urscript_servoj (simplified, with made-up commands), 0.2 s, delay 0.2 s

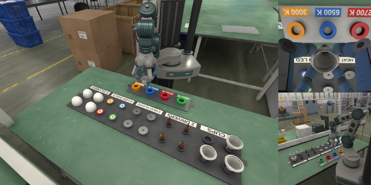R joints 66 -51 -25 147 0 58 -28, 304 -200 133, 0 0 -100, 97 23 0, 50, tips 0 -34 157, 35 0 157, 0 35 157, -35 0 157. Torso joints 538. Base. Camera 926 -264 575, -75 3 -66, 7 100 -3
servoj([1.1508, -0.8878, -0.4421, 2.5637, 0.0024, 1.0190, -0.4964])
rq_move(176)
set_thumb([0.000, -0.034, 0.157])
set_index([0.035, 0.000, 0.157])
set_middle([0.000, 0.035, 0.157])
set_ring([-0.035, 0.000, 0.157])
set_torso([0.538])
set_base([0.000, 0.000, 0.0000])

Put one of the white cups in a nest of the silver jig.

servoj([1.6108, -1.1666, -0.3035, 2.5584, 0.0058, 0.8893, -0.6779])
rq_move(200)
set_thumb([0.000, -0.025, 0.153])
set_index([0.020, 0.000, 0.152])
set_middle([0.000, 0.020, 0.152])
set_ring([-0.020, 0.000, 0.152])
set_base([0.000, 0.000, 0.0002])
